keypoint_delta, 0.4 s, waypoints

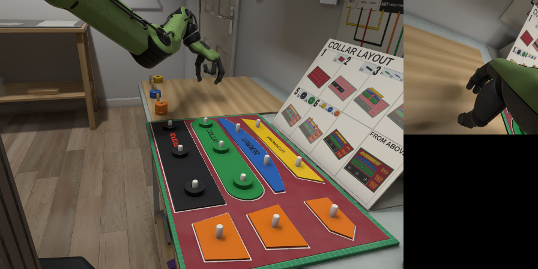R 35 310 1058, -1 100 0, 96 1 -27, 49, tips 16 15 125, 24 79 126, 7 79 126, -10 40 66. Base. Camera 397, 2 45 89, 100 -3 0

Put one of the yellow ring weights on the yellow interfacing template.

R499500500496499501505499498t500500500i500500500m500500500r500500500 B522502625
